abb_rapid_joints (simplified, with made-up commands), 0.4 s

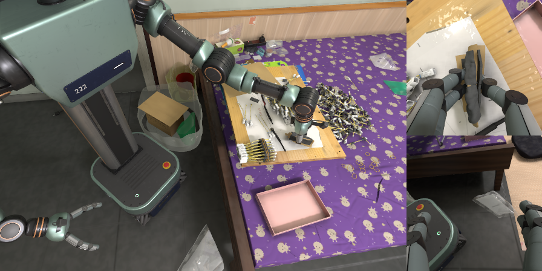R joints -53 52 102 137 -28 -24, 261 -317 570, 52 62 -59, 73 -68 -7, 126, tips 0 -75 146, 12 74 147, -12 74 147. L joints 54 13 35 -2 -75 92, 699 421 672, 21 21 -95, 21 -96 -17, 1, tips 0 10 147, 12 -9 149, -12 -7 147. Torso joints 539. Camera 683 -233 1390, -35 47 -81, 79 61 1
T_ROB_R: MoveAbsJ [-53.2,52.3,102.4,137.0,-28.3,-23.9], v10, fine, tool0;
T_ROB_R: g_MoveTo 126.1;
T_ROB_R: Set_thumb [0.0,-74.9,145.6];
T_ROB_R: Set_index [11.5,73.6,146.7];
T_ROB_R: Set_middle [-11.5,73.6,146.7];
T_ROB_L: MoveAbsJ [54.0,13.0,34.5,-2.4,-74.9,91.7], v10, fine, tool0;
T_ROB_L: g_MoveTo 0.6;
T_ROB_L: Set_thumb [0.0,9.5,147.0];
T_ROB_L: Set_index [11.5,-9.2,148.5];
T_ROB_L: Set_middle [-11.5,-7.1,147.4];
Set_torso [538.6];

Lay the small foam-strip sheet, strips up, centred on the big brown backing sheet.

T_ROB_R: MoveAbsJ [-53.2,52.4,102.6,136.6,-28.1,-23.4], v10, fine, tool0;
T_ROB_L: MoveAbsJ [54.7,12.6,31.5,-3.7,-72.7,92.0], v30, fine, tool0;
T_ROB_L: g_MoveTo 0.0;
T_ROB_L: Set_thumb [0.0,2.4,144.4];
T_ROB_L: Set_index [11.5,-1.9,145.6];
T_ROB_L: Set_middle [-11.5,-1.8,145.6];
